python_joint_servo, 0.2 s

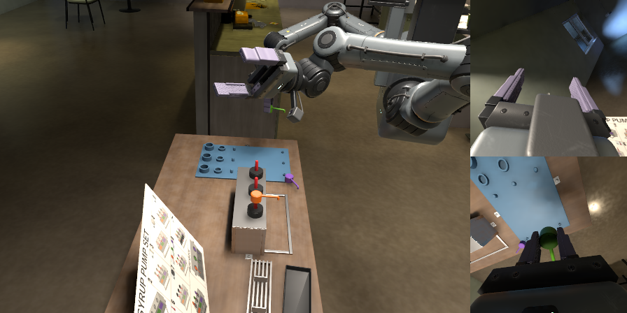R joints 110 44 -121 99 -71 12 -34, 505 -289 1026, 0 0 -100, -6 -100 0, 35. L joints 20 130 -5 130 -65 -62 116, 434 585 1490, 64 74 22, 55 -25 -80, 94. Torso joints 477. Base. Camera 250 1270 1748, 21 -82 -53, -96 -26 3
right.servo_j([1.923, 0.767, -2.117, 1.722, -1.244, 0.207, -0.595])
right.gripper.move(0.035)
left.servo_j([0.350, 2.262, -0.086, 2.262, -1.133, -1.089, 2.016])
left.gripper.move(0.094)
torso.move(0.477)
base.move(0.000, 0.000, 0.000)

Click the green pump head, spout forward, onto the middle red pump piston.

right.servo_j([1.921, 0.764, -2.116, 1.722, -1.243, 0.207, -0.591])
right.gripper.move(0.024)
left.servo_j([0.358, 2.263, -0.095, 2.261, -1.117, -1.088, 2.000])
base.move(0.000, 0.003, 0.000)
